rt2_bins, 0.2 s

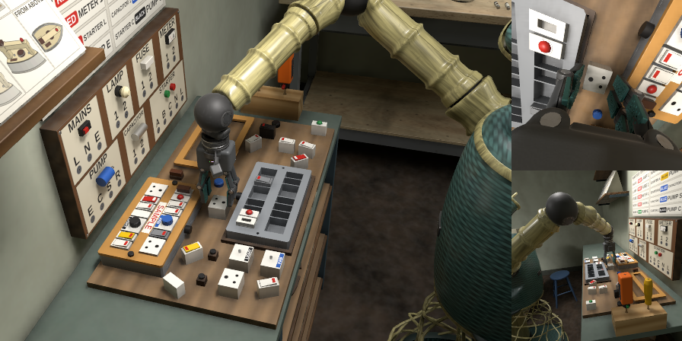R 721 43 81, 0 1 -100, 100 6 0, 52. Camera 329 1011 965, 23 -75 -62, -96 -29 -1

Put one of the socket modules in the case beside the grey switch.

0 128 128 120 128 126 130 136
